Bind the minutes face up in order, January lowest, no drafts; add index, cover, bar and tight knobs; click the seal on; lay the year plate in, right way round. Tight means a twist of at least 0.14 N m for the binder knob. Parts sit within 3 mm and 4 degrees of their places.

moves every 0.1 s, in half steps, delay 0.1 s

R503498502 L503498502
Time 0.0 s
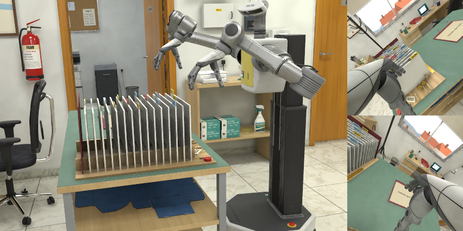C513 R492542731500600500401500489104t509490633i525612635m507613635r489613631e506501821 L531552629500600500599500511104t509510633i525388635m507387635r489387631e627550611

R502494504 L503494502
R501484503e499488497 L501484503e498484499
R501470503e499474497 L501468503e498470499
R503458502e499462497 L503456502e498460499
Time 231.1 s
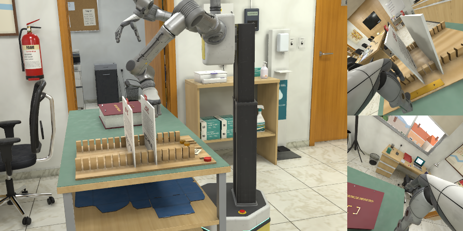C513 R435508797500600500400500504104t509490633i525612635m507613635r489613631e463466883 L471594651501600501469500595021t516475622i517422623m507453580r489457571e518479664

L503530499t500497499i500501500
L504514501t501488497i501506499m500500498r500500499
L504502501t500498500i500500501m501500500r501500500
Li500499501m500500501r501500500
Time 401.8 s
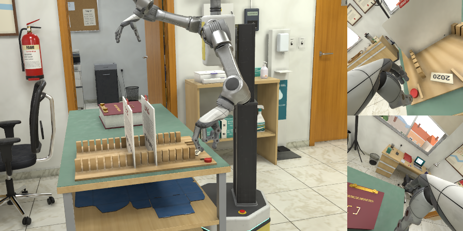C513 R435508797500600500400500504104t509490633i525612635m507613635r489613631e463467883 L527599577500600500592500539037t514476634i526423635m507422635r489456571e546501656

L501542503500518500500
L501548503500514500500
L502538504
L502526504
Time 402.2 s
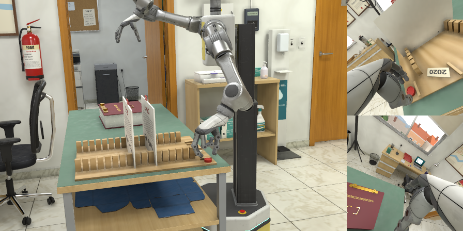C513 R434508797500600500400500504104t509490633i525612635m507613635r489613631e463467883 L526607577500600500595500531037t514476634i526423635m507422635r489456571e548513657

L501516506
L504508505
Lm500500501
L502504504i500499501
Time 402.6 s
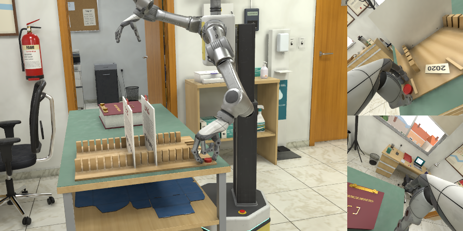C513 R435508798500600500400500504104t509490633i525612635m507613635r489613631e463467884 L526610577500600500595500531037t514476634i526423635m507422635r489456571e549520658

Lt500498500i500500501m500501501
Lt500499500i500503500m500504500
Li500505500m500505500
Lm500505500
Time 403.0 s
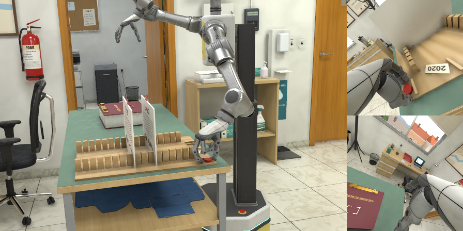C513 R435508797500600500400500504104t509490633i525612635m507613635r489613631e463467883 L526610576499600500595501531037t514477634i526424635m507423635r489456571e550520658

Li500505500m500505500
Li500506500m500505500
Lm500505500
Li499507500m500505500
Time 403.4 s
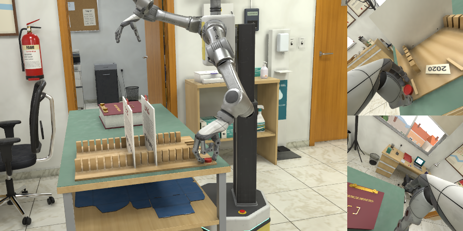C513 R435508797500600500400500504104t509490633i525612635m507613635r489613631e463467883 L526610576499600500595501531033t514478634i526426636m507430635r489456571e550520658

Li499508499m500505500
Li499509499m500505500
Li500509499m500505500
L505506506i500507500m500500499
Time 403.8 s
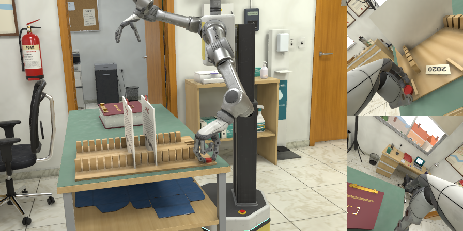C513 R434508798500600500400500504104t509490633i525612635m507613635r489613631e463467883 L526610576499600500595501531026t514476634i526431636m507436636r489456571e550520658

Li500506500m500499500
Li500507500
Li500508499
Lt501494499i499504498m500502499
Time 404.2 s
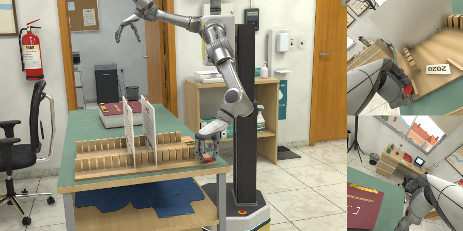C513 R435508797500600500400500504104t509490633i525612635m507613635r489613631e463467883 L526610576499600500595501531024t514476634i526437637m507436636r489456571e549520658

Lt501486498i498506497m500505498r500500498
Lt502480496i497508497m499508497r500500497
Lt502480495i498511496m499508496r500500497
Lt502481495i498512496m499509496r500500497
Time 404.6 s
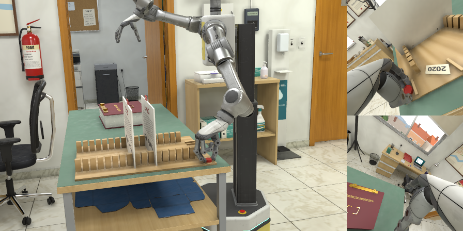C513 R435508798500600500400500504104t509490633i525612635m507613635r489613631e463467883 L526610576499600500595501531021t515474634i526437636m507437635r489456569e549520658

Lt501482496r500500497
Lt501482496r500500497
Lt501482496r500500497
L505500506t501481495r500499497
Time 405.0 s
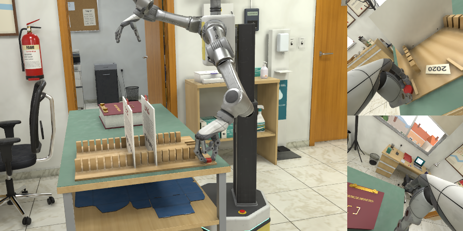C513 R435508797500600500400500504104t509490633i525612635m507613635r489613631e463467883 L526610576499600500595501531020t515473634i527438636m506437635r489456566e550520658

L505472506t501481495r500499497
L503438507t501481495i497512496r500499497
L500408514500504500500t501481495m500508497r500499498
L498402535501508498500t501481495
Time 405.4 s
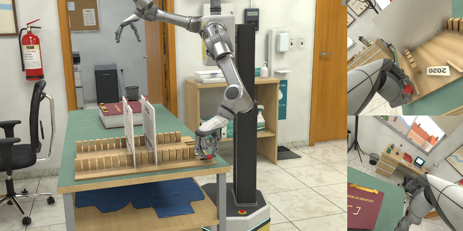C513 R435508797500600500400500504104t509490633i525612635m507613635r489613631e463467883 L526605576500600500595500531019t515473634i527439636m506438635r489455562e548510656

L494424566501518498500t501481495r500498499
L488454596502528501500t501481495
L485472608502532501500t501481495
L484476610503534499500t501481495
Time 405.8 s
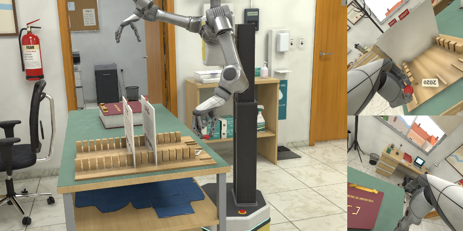C513 R435508798500600500400500504104t509490633i525612635m507613635r489613631e463467884 L524590589500600499598500519019t515474634i527439636m506438635r489453560e549483657

L484476610503534499500t501481495
L484474612504534501500t501481495
L484474612504534501500t501481495
L484476610502534501500t501481495
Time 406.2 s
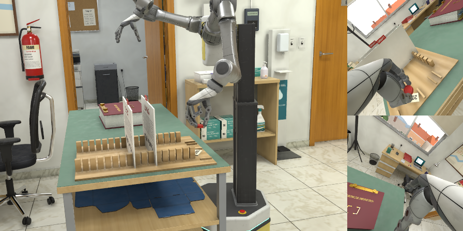C513 R435508797500600500400500504104t509490633i525612635m507613635r489613631e463467883 L520585612500600499600499494019t515474634i527439636m506438635r489453560e555467662

L481478610502534501500t501481495e524462519
L479480609503534499500t501481495e522468517
L475480609503534499500t501481495
L470482608504532501500t501485496i498508497m500507497
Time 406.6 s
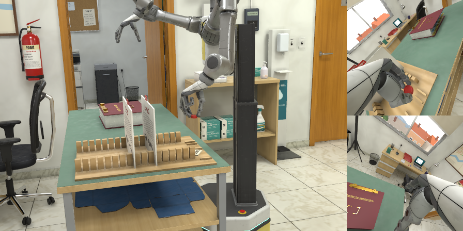C513 R435508797500600500400500504104t509490633i525612635m507613635r489613631e463467883 L516581635500600499595499470010t516468633i526443635m506441634r489453560e560457666

L463484608504534501500t499494499m500503499
L460486606502534501500t498509503i501495502m501495503r500504511
L455490602502534501500t499506503i501498502m501497504
L449492601502534501500t499502503m500499503r500502509
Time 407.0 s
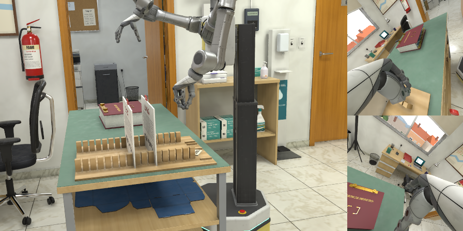C513 R434508797500600500400500504104t509490633i525612635m507613635r489613631e463467883 L508578658500600499585499448000t517459632i525447634m506446632r489454562e561452669

L466494568503524499500
L487496530t501495500m500502500
Lt501494500
Lt501494500
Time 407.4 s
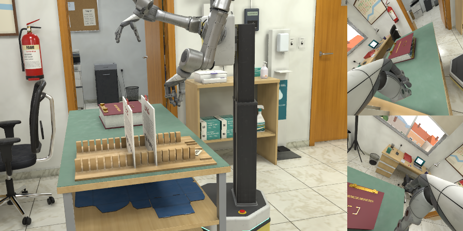C513 R434508797500600500400500504104t509490633i525612635m507613635r489613631e463467883 L500577672501600500575499434000t517461635i526445635m507445635r489456571e559453669

L503498502500500500500t501495500
Lt500496498i499502499m500502499
Lt501490496i498505498m499505497r500500497
Lt501488496i498507498m499506497
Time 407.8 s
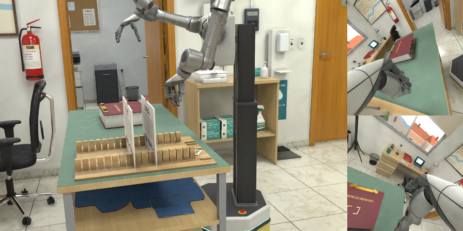C513 R435508797500600500400500504104t509490633i525612635m507613635r489613631e463467883 L500577672501600500575500434000t517456635i526445636m507445635r489456571e559453669

Lt500497499i500502499m500501499r500500497
Lr500500497
Lt500497499r500500497
Lm500501500r500499497
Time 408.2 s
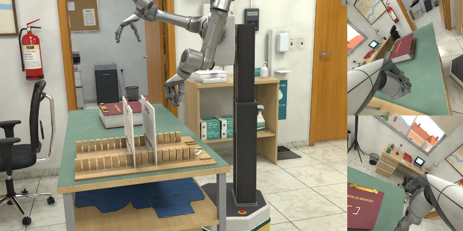C513 R434508797500600500400500504104t509490633i525612635m507613635r489613631e463467883 L500577672501600500575500434000t518456634i526445635m507446634r489456567e559453669

Lt500497499
Lt500497499r500499500
Lt500497499 B496501500
B488502500
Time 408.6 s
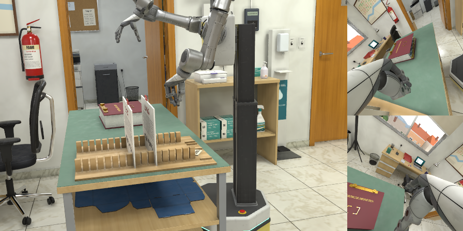C513 R435508797500600500400500504104t509490633i525612635m507613635r489613631e463467883 L500577672501600500575500434000t518456634i526445635m507446635r489455565e559453669

B479503500
B471504500
B463505500
B455506500
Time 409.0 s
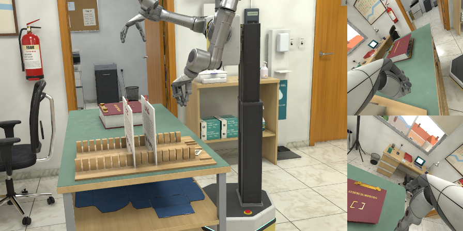C513 R445508795500600500400500504104t509490633i525612635m507613635r489613631e471467882 L510577670501600500575499434000t518456634i526445635m507446635r489455565e567453667

B448508500
B443509499
B438509499
B434509500
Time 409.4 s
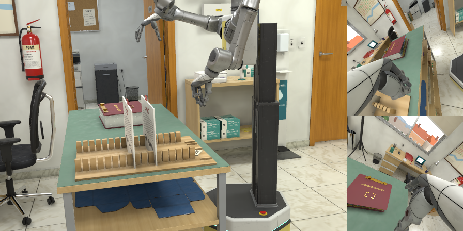C513 R468508791500600500400500504104t509490633i525612635m507613635r489613631e493467878 L533577666501600500575500434000t518456634i526445635m507446635r489455565e589453663

B432510500
B431510500
B431510500
B433509500
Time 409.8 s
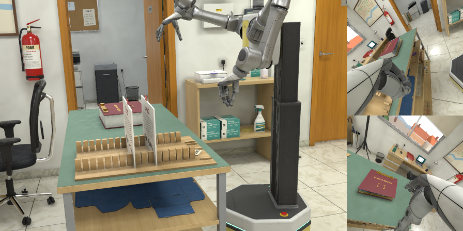C513 R498508786500600500400500504104t509490633i525612635m507613635r489613631e522467872 L563577660501600500575500434000t518456634i526445635m507446635r489455565e618453658

B435509500
B438509500
B444508499
B450507499
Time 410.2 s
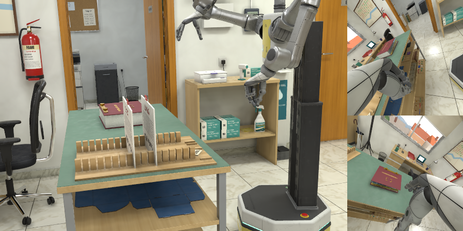C513 R525508781500600500400500504104t509490633i525612635m507613635r489613631e550467867 L590577655501600500575500434000t518456634i526445635m507446635r489455565e646453652

B457507500
B463506500
B472504500
B481502500
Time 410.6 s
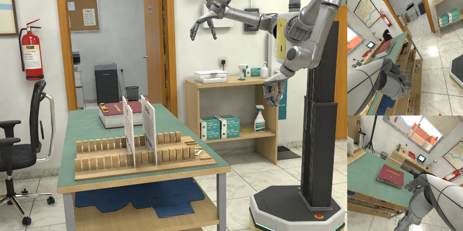C513 R543508778500600500400500504104t509490633i525612635m507613635r489613631e569467864 L608577652501600500575500434000t518456634i526445635m507446635r489455565e665453649

B490501500
hold
hold
hold
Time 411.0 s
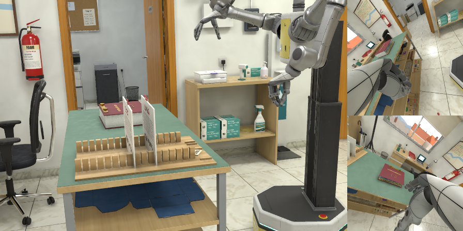C513 R546508777500600500400500504104t509490633i525612635m507613635r489613631e575467863 L611577652501600500575500434000t518456634i526445635m507446635r489455565e670453648

hold
hold
hold
hold
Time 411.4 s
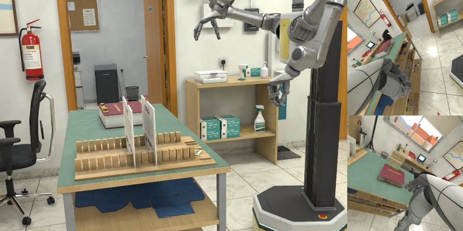C513 R546508777500600500400500504104t509490633i525612635m507613635r489613631e575467863 L612577651501600500575500434000t518456634i526445635m507446635r489455565e670453648

hold
hold
R503502502 L503502502
R506506502e499510497 L503506502e498512499
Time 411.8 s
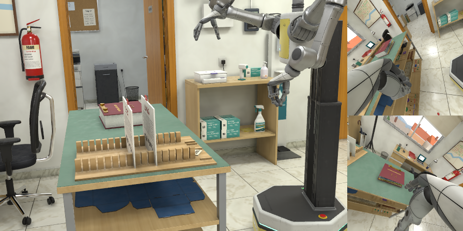C513 R546508777500600500400500504104t509490633i525612635m507613635r489613631e575467863 L611577652501600500575500434000t518456634i526445635m507446635r489455565e670453648

R503514502e499518497 L503514502e498520499
R503520502e499526497 L503520502e498526499
R502526504e499530497 L502526501e497532498
R503534502e499536497 L502532501e497538498
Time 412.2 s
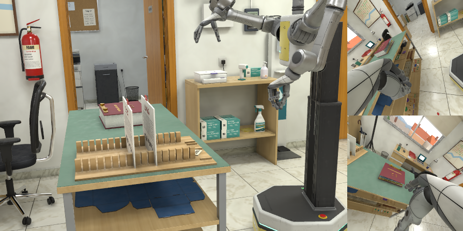C513 R546512777500600500400500504104t509490633i525612635m507613635r489613631e575470863 L611581652501600500575500434000t518456634i526445635m507446635r489455565e670456648

R502538501e498540496 L503538502e497542498
R502544501e498544496 L503544502e496548495
R503548502e497546498 L503548502e495550494
R503544502e498544499 L501542503e496546495
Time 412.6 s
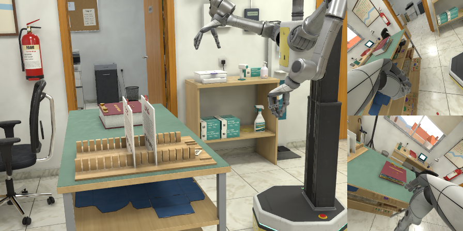C513 R546521777500600500400500504104t509490633i525612635m507613635r489613631e575479863 L612591651501600500575500434000t518456634i526445635m507446635r489455565e670465648

R502538504e499542497 L501538503e497542498
R502536504e499540497 L502536504e498542499
R502536504e499540497 L503536502e498542499
R503538502e499542497 L503536502e498542499
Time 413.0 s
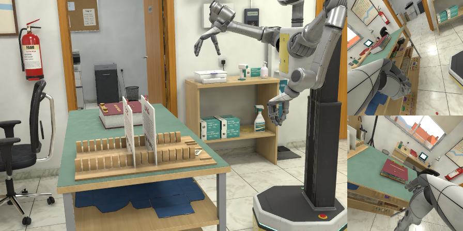C513 R546530777500600500400500504104t509490633i525612635m507613635r489613631e574488863 L611600652501600500575500434000t518456634i526445635m507446635r489455565e670474647

R503540502e499542497 L502538501e497544498
R503536502e499542497 L502538501e498542499
R503538502e499542497 L502538501e498544499
R503542502e499544497 L502540504e497546498
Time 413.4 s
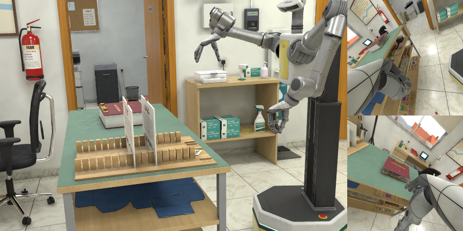C513 R546539777500600500400500504104t509490633i525612635m507613635r489613631e574496863 L611609651501600500575500434000t518456634i526445635m507446635r489455565e670483647

R502540501e499544497 L503540502e497544498
R502536501e499542497 L503538502e498544499
R503540502e499544497 L502540501e498544499
R502544504e498546499 L502542501e497548498
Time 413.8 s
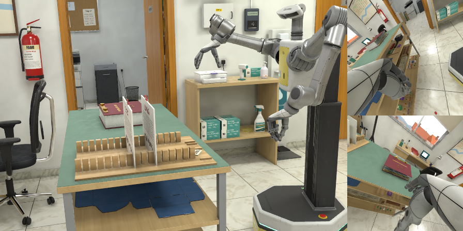C513 R546548777500600500400500504104t509490633i525612635m507613635r489613631e574506863 L611618652501600500575500434000t518456634i526445635m507446635r489455565e670492647

R502542504e499544497 L502542501e497546498
R503538502e499542497 L501538503e498544499
R503540502e498544496 L502540504e498546499
R502540501e498544496 L503540502e498546499
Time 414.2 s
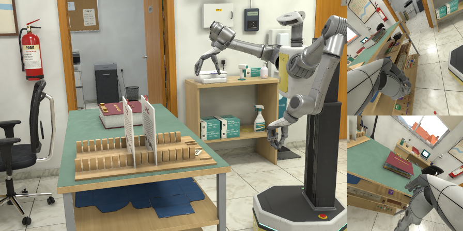C513 R546558777500600500400500504104t509490633i525612635m507613635r489613631e574515863 L611627652501600500575500434000t518456634i526445635m507446635r489455565e670501647

R502540501e499544497 L503538502e498544499
R503542502e499544497 L502540501e497546498
R503540502e499544497 L502540501e497546498
R501540503e499544497 L502542501e497546498
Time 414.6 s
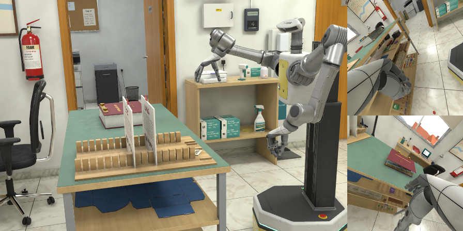C513 R546567777500600500400500504104t509490633i525612635m507613635r489613631e574524863 L611637652501600500575500434000t518456634i526445635m507446635r489455565e670510647

R502542501e499544497 L502542501e497548498
R503540502e499544497 L502540501e498546499
R503540502e499544497 L502538501e498544499
R502540504e499544497 L503540502e498544499
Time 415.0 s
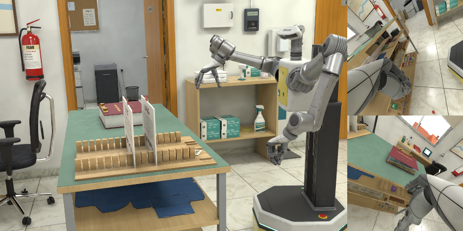C513 R546576777500600500400500504104t509490633i525612635m507613635r489613631e574534863 L611646651501600500575500434000t518456634i526445635m507446635r489455565e670520647

R501542503e499544497 L503542502e498546499
R502542501e499546497 L502542501e498548499
R503542502e498546496 L502542501e497548498
R503542502e499546497 L501542503e497546498
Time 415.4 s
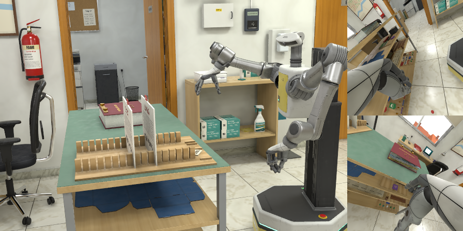C513 R546586777500600500400500504104t509490633i525612635m507613635r489613631e575543863 L611655651501600500575500434000t518456634i526445635m507446635r489455565e670529647

R502542501e499544497 L501540503e498546499
R502542501e499544497 L502540501e498546499
R503542502e499546497 L502542501e497546498
R503542502e499546497 L502542501e497546498
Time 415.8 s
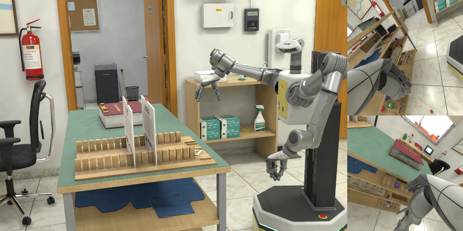C513 R546595777500600500400500504104t509490633i525612635m507613635r489613631e574553863 L611665652501600500575500434000t518456634i526445635m507446635r489455565e670539647

R502540501e499544497 L502540501e498546499
R502536501e499542497 L502536501e500542500
R502530501e499538497 L503530502e502538501
R501524503e499532497 L502522501e501530503
